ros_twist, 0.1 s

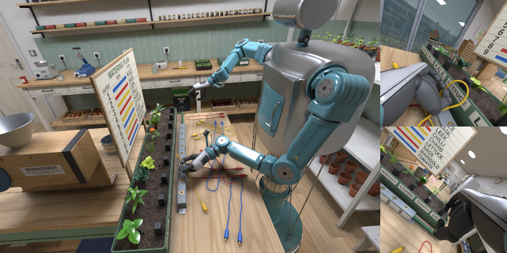R 444 -332 176, 36 0 -93, 93 0 36, 12, tips 17 28 106, 18 66 108, 6 44 74. L 545 123 66, 91 -21 -35, -22 -97 0, 0, tips 19 -36 106, 19 -54 107, 6 -44 63. Base. Camera 479 717 652, 1 -84 -54, -100 3 -7

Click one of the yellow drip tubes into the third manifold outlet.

right_twist: {linear: {x: 0.000, y: 0.000, z: 0.000}, angular: {x: 0.00, y: 0.00, z: 0.00}}
right_gripper: {position: 0.012}
right_thumb: {thumb_x: 0.000, thumb_y: 0.000, thumb_z: 0.000}
right_index: {index_x: 0.000, index_y: 0.000, index_z: 0.000}
right_middle: {middle_x: 0.000, middle_y: 0.000, middle_z: 0.000}
left_twist: {linear: {x: -0.012, y: 0.006, z: -0.027}, angular: {x: 0.00, y: 0.00, z: 0.00}}
left_gripper: {position: 0.001}
left_thumb: {thumb_x: 0.005, thumb_y: -0.019, thumb_z: -0.014}
left_index: {index_x: 0.002, index_y: 0.016, index_z: -0.012}
left_middle: {middle_x: 0.000, middle_y: 0.000, middle_z: 0.000}
cmd_vel: {linear: {x: 0.000, y: 0.000}, angular: {z: 0.00}}
